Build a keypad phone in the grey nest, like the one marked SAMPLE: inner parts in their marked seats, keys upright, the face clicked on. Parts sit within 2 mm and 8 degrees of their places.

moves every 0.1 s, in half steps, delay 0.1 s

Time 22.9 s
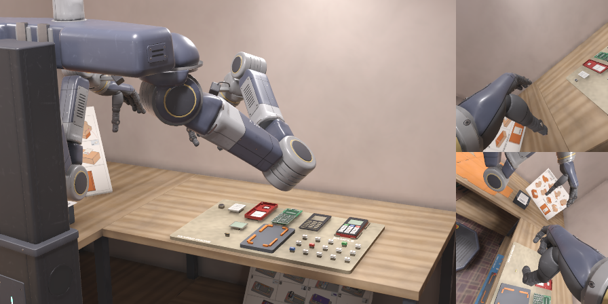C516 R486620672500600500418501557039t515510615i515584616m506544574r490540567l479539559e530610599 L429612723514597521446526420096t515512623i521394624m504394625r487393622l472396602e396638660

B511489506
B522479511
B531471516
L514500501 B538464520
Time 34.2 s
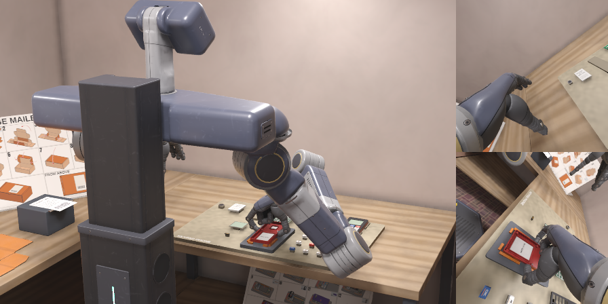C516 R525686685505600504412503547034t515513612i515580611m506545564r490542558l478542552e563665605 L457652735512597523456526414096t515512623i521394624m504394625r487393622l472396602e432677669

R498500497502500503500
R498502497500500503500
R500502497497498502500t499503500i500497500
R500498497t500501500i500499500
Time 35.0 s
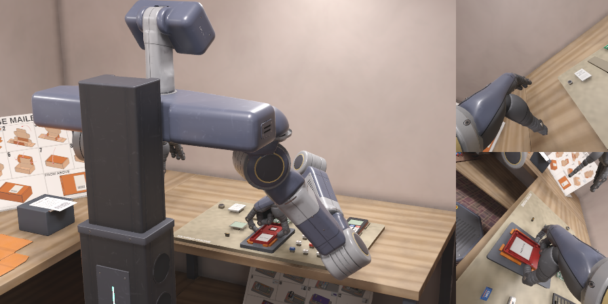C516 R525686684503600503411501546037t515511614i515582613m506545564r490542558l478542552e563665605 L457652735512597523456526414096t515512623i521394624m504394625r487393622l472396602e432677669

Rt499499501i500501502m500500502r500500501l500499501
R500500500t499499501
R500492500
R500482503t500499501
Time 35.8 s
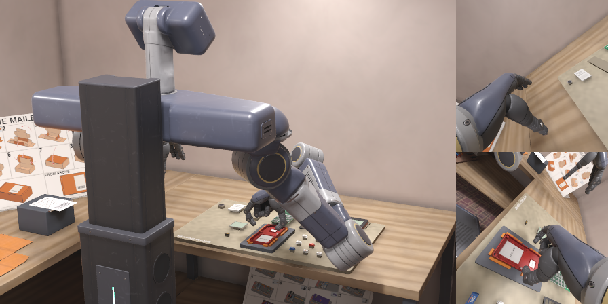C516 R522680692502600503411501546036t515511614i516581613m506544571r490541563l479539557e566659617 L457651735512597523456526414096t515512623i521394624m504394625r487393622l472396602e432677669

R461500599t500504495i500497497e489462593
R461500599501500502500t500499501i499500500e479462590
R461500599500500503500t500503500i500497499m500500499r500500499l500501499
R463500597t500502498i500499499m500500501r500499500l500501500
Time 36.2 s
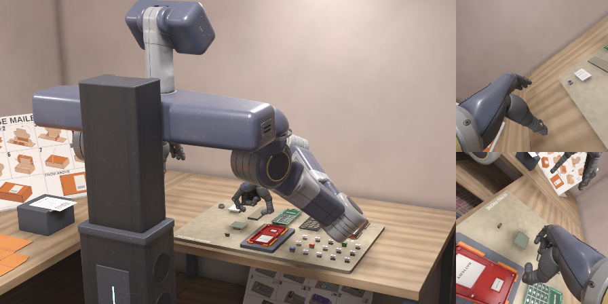C516 R514680714501600501411501546031t516515609i516578608m506544574r490541566l479539560e562650638 L457652735512597523456526414096t515512623i521394624m504394625r487393622l472396602e432677669

R464500596500500500500t500502500i500498499m500500499
R466500592500500500500t500503499i500496499m500500497r500500497l500500498
R474504572t500500499i500500501m501500500r500500501l500499500
R483506548i500501500m500500501
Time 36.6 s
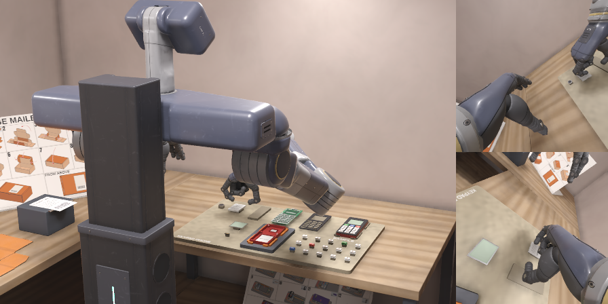C516 R506680735500600499411501546026t516518608i516574607m506544572r490540564l479539558e550640654 L457652735512597523456526414096t515512623i521394624m504394625r487393622l472396602e432677669

R491508524
R498508507i500501500l500500501
hold
R502500499
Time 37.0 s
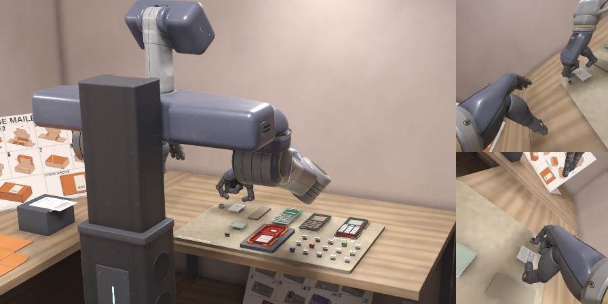C516 R504682740501600500411501546027t516517606i516576607m506544574r490540566l479539560e547639657 L457652735512597523456526414096t515512623i521394624m504394625r487393622l472396602e432677669

hold
hold
hold
R500510497
R500520500
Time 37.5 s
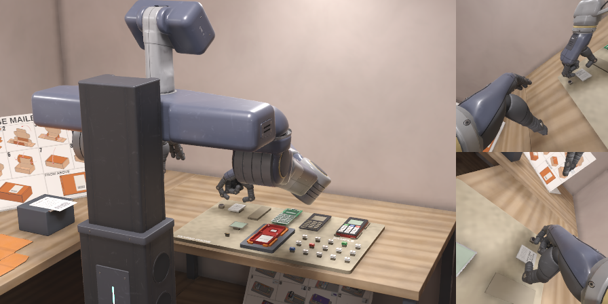C516 R504683740501600500411500546027t516517606i516576608m506544574r490540566l478539560e547639656 L457652735512597523456526414096t515512623i521394624m504394625r487393622l472396602e432677669

R500524500
R499520498
R500514497
R500506497
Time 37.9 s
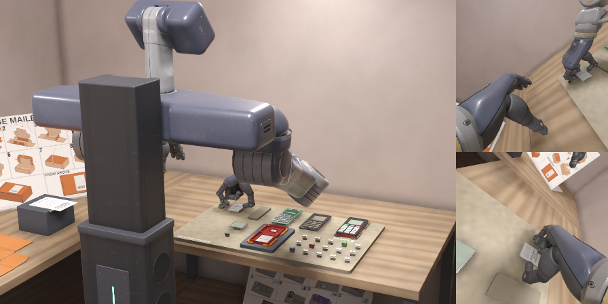C516 R504687740500600500411500546027t516517606i516576608m506544574r490540566l478539560e546641656 L457652735512597523456526414096t515512623i521394624m504394625r487393622l472396602e432677669

R500502497
hold
Rt501504500i501496500
Rt501505500i501495500
hold
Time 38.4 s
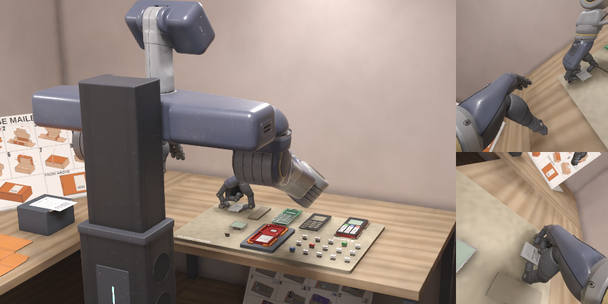C516 R504688740501600500411500546025t516519606i517574608m506544574r490540566l478539560e546641656 L457652735512597523456526414096t515512623i521394624m504394625r487393622l472396602e432677669

Rt500503500i500495500
Ri500495500
Ri500495500
Rt500497500i500499500
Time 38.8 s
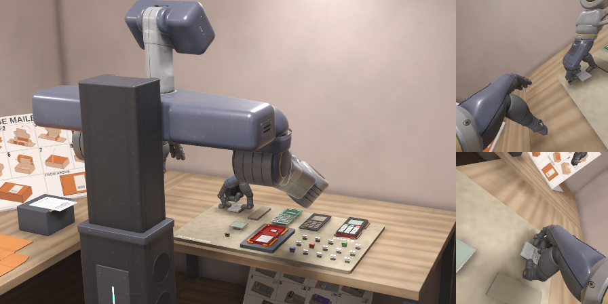C516 R504688740500600500411500546019t516522607i517569608m506544574r490540566l478539560e546641656 L457652735512597523456526414096t515512623i521394624m504394625r487393622l472396602e432677669

Rt500501499i500498499m500500498r500500498l501501498
Rm500500497r500500497
Rt500504499i500496499m500500497l501500497
Rm500500497r500500497l500500497
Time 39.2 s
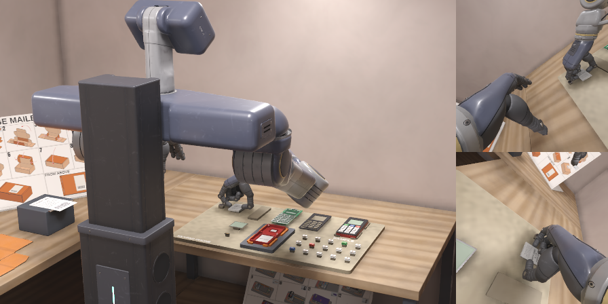C516 R504688740501600500411500546019t516522607i517568608m506544571r490540564l479539558e546641656 L457652735512597523456526414096t515512623i521394624m504394625r487393622l472396602e432677669

Rt500502499m500500497r500500497
Rm500500497l500500498
R499498498m500500497r500501498l500501498
R499492498
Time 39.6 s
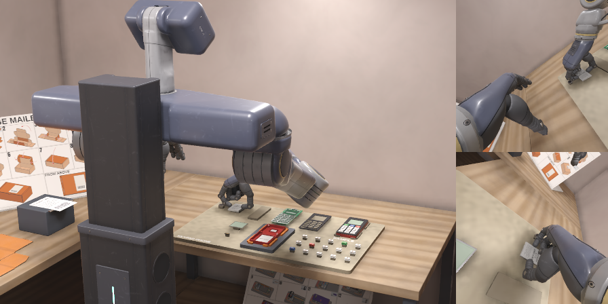C516 R504688740500600500411500546019t517522607i517569608m506544568r491540561l479540555e546641656 L457652735512597523456526414096t515512623i521394624m504394625r487393622l472396602e432677669

R499482496
R503468488r499501498e518490497
R508460474
R516468444
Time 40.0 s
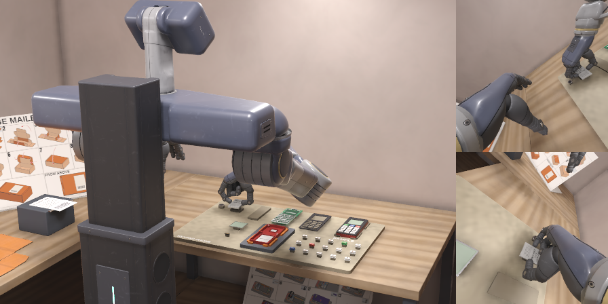C516 R505682738501600500411500546019t517522607i517569608m506544566r490541559l479540554e550640655 L457652735512597523456526414096t515512623i521394624m504394625r487393622l472396602e432677669

R524484415498500501500
R529494401
R528498397
R527500398e538540420
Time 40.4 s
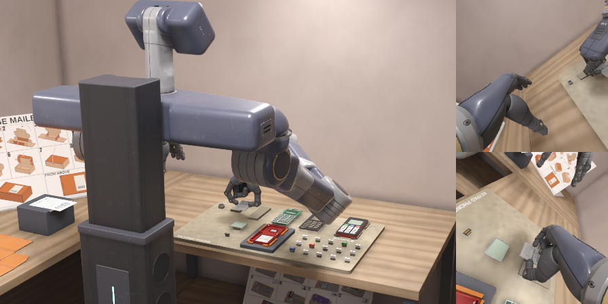C516 R511680718500600500411500546019t517522607i517569608m506544566r490541559l479540554e560650639 L457652735512597523456526414096t515512623i521394624m504394625r487393622l472396602e432677669

R527500398e531536417
R527500398e521538415
R527500398e511536414
R526500401e504534415
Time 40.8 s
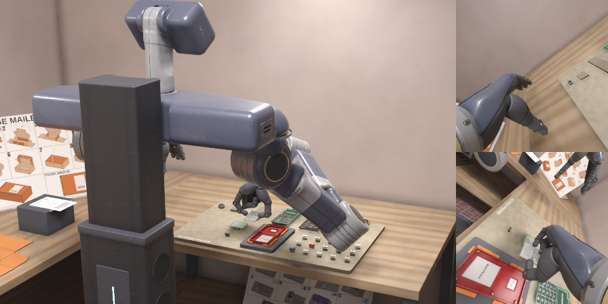C516 R517680696500600501411500546019t517522607i517569608m506544566r490541559l479540554e565658620 L457652735512597523456526414096t515512623i521394624m504394625r487393622l472396602e432677669

R525500407e496532418
R521502427e492526436
R513506450e492516456
R505508474
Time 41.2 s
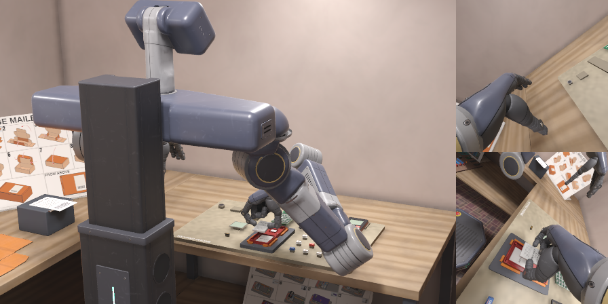C516 R521681680500600500411500546019t517522607i517569608m506544566r490541559l479540554e564664605 L457651735512597523456526414096t515512623i521394624m504394625r487393622l472396602e432677669

R502506489
R500504497500500500500
hold
hold
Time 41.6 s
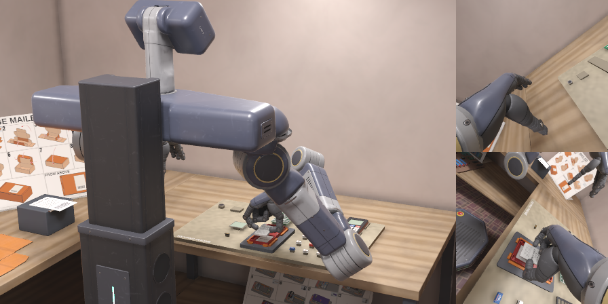C516 R522682679500600500411500546019t517522607i517569608m506544566r490541559l479540554e563665603 L457652735512597523456526414096t515512623i521394624m504394625r487393622l472396602e432677669

R499498498
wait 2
R500508497501500502500
R500516497502500503500
R499516498
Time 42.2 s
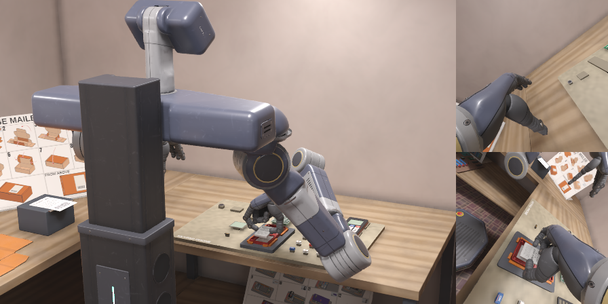C516 R522683679499600501411499546019t517522607i517569608m506544566r490541559l479540554e562666602 L457652735512597523456526414096t515512623i521394624m504394625r487393622l472396602e432677669

R499512498
R499506498
R499502498t499501499i501496498
Rt500501500i500499500
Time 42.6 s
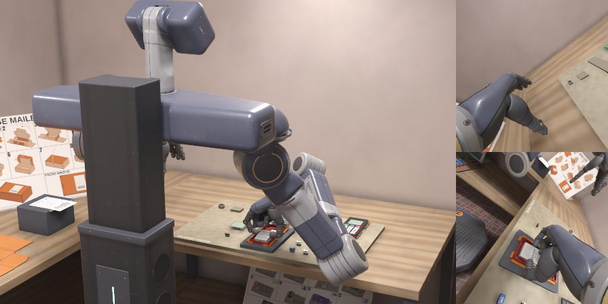C516 R522685679499600501411498546019t517522607i517569608m506544566r490541559l479540554e561667601 L457652735512597523456526414096t515512623i521394624m504394625r487393622l472396602e432677669

Rt500499500i500501500
Rt500498500i500503500
Rt500497500
Rt500499500i500504500m500500503r500500502l500500502
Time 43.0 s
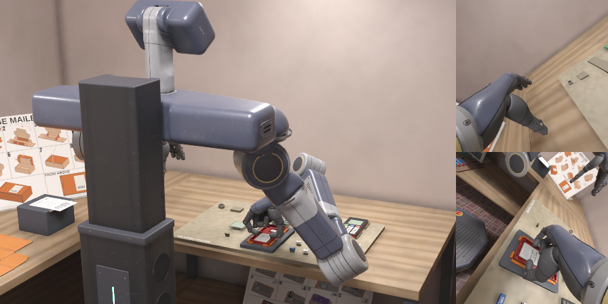C516 R522685679499600501411498546022t517520607i517571608m506544566r490541559l479540554e561667601 L457652735512597523456526414096t515512623i521394624m504394625r487393622l472396602e432677669

Rm500500505r500500503
Rm500500506r500500504
Ri500500499l500500502
Rm500500503r500500502
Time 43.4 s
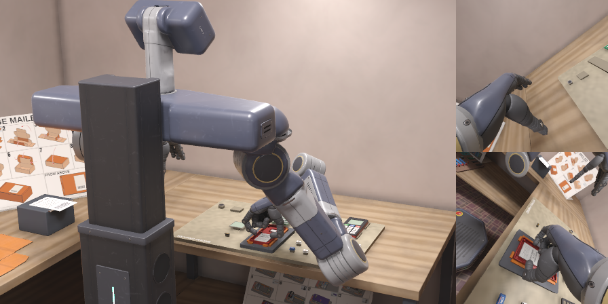C516 R522685679499600501411498546023t517520607i517573608m506544573r490541563l478540556e561667601 L457652735512597523456526414096t515512623i521394624m504394625r487393622l472396602e432677669

Rr500500502l500500502
R499498498r500500502
R499490498
R497480502t500505499i500496500r500499502l501499502
R487474527t500506500
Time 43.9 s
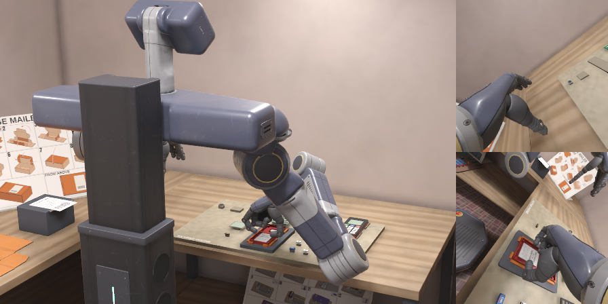C516 R521683679499600501411498546021t517521607i517572607m506544574r490541565l478540558e562666602 L457652735512597523456526414096t515512623i521394624m504394625r487393622l472396602e432677669

R476476555t500502500i499500500
R467486579t500502499i500499499m500500499r500500499l500500499
R459496593t501500500i500498500m500500501r500499500l500499500
R457500599501500502500t500499500i500498500m500499500r500500499
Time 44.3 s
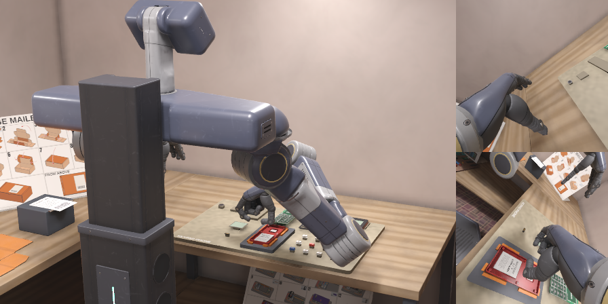C516 R515680695499600500411499546016t517525606i517570607m506544574r490540566l478539559e564659620 L457652735512597523456526414096t515512623i521394624m504394625r487393622l472396602e432677669

R455500601t500501500i500497500m500500498r500500498l501500498e486460592
R457500599t500501500i500499500m501500500r500501500l501500500e479456590
R458498601t500503499i500498499m500500498r500500499l500501499
R458500601t500501500i500499500m500500502r500500501l500500501
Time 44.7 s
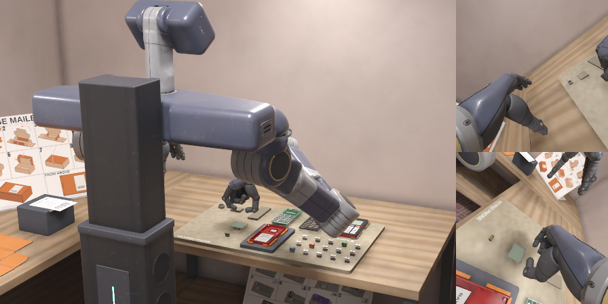C516 R505680718498600500411498546014t517526606i517567607m507543573r490540565l479539559e559650640 L457652735512597523456526414096t515512623i521394624m504394625r487393622l472396602e432677669

R458500598i500500501r500500501l500500501
R460500597i500501501
R461502596
R469504575
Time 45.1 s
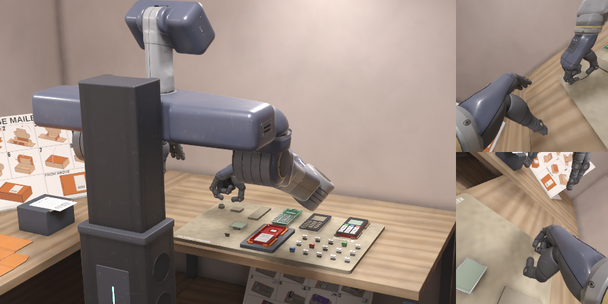C516 R496680740498600500411498546014t517527606i517568608m506543574r490540566l479539559e544639658 L457652735512597523456526414096t515512623i521394624m504394625r487393622l472396602e432677669

R480508550
R492510526
R499508508
hold
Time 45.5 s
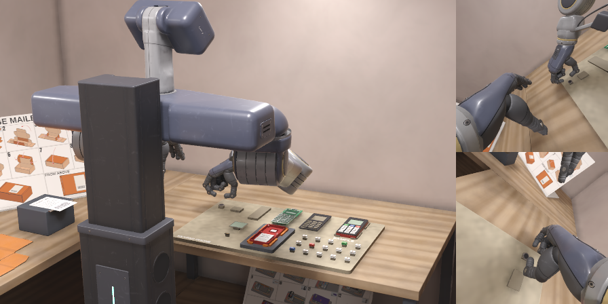C516 R492682748498600501411498546014t517527606i517568608m506543574r490540566l479539560e536634663 L457652735512597523456526414096t515512623i521394624m504394625r487393622l472396602e432677669

hold
hold
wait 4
R502498496
hold
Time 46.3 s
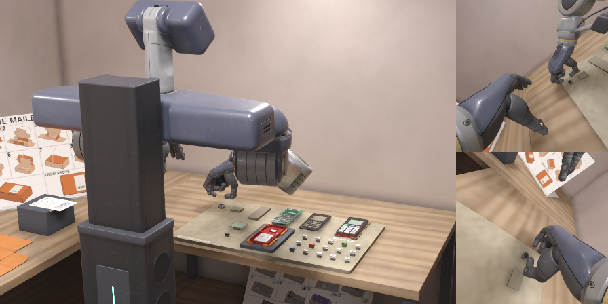C516 R493682748498600501411498546014t517527606i517568608m506543574r490540566l479539560e537635663 L457652735512597523456526414096t515512623i521394624m504394625r487393622l472396602e432677669

hold
hold
R500510497
R500520497
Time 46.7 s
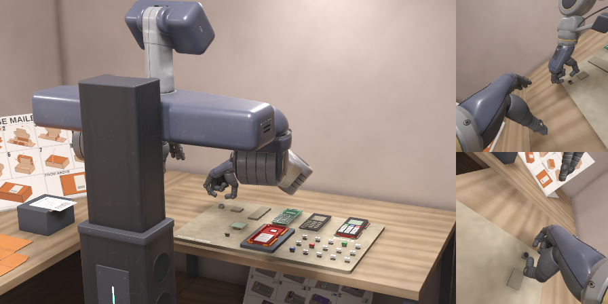C516 R493683748498600501411498546014t517527606i517568608m506543574r490540566l479539560e536635663 L457652735512597523456526414096t515512623i521394624m504394625r487393622l472396602e432677669

R499524496
R499522496
R500514497
R502506499
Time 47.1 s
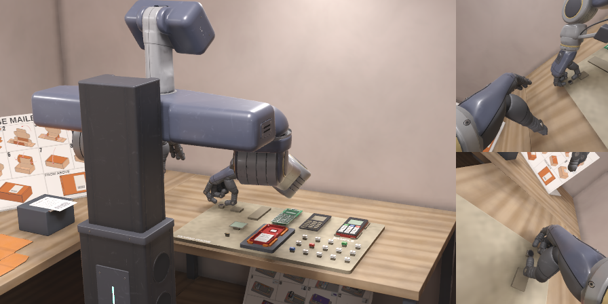C516 R493688747498600501411498546014t517527606i517568608m506543574r490540566l479539560e535637663 L457652735512597523456526414096t515512623i521394624m504394625r487393622l472396602e432677669

hold
hold
R499498496t500504500i500496500
Ri500495500
Rt500504500i500495500
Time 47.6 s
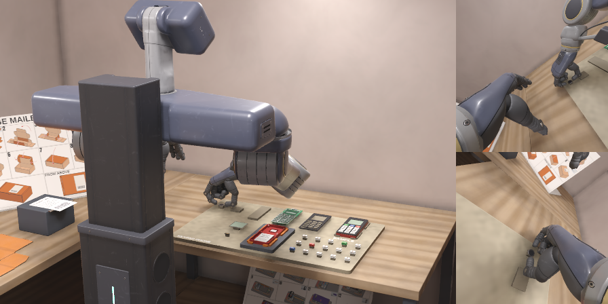C516 R493688747498600501411498546011t517528606i517566608m506543574r490540566l479539560e535637663 L457652735512597523456526414096t515512623i521394624m504394625r487393622l472396602e432677669

Ri501495500
Rt501502500i501495500
Ri501495500
Rt500503500i500495500
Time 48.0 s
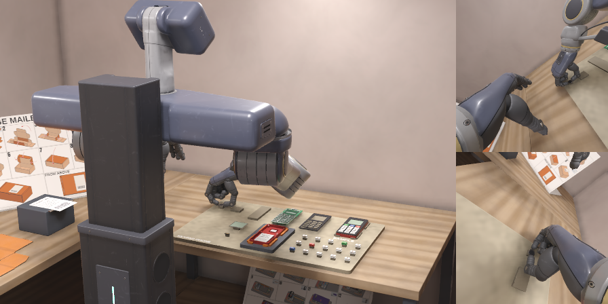C516 R493688747498600501411498546005t517531606i518560608m506543574r490540566l479539560e535637663 L457652735512597523456526414096t515512623i521394624m504394625r487393622l472396602e432677669

Rt500500499i500499499m500500499
Rt500501499i500498498m500500497r500500498l500501498
Rr500500497
Rt500503499i500497499m500500497l501500497
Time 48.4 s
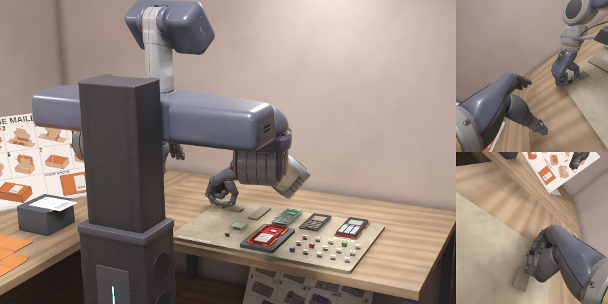C516 R493688747498600501411498546005t518531606i518559608m506544573r490540565l479539559e535637663 L457652735512597523456526414096t515512623i521394624m504394625r487393622l472396602e432677669

R500498497m500500497r500500497l500500498
hold
R500498497
R500492497
